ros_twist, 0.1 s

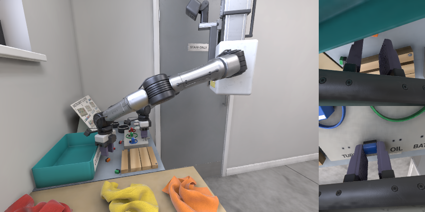R 513 134 899, 1 0 -100, 43 -90 0, 19. L 625 383 908, 0 0 -100, -13 -99 0, 29. Base. Camera 219 973 1292, 21 -95 -22, -98 -22 -1

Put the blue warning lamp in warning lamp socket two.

right_twist: {linear: {x: 0.018, y: 0.021, z: 0.074}, angular: {x: 0.06, y: -0.06, z: 0.00}}
right_gripper: {position: 0.000}
left_twist: {linear: {x: 0.000, y: 0.000, z: 0.000}, angular: {x: 0.00, y: 0.00, z: 0.00}}
left_gripper: {position: 0.029}
cmd_vel: {linear: {x: 0.000, y: 0.000}, angular: {z: 0.00}}
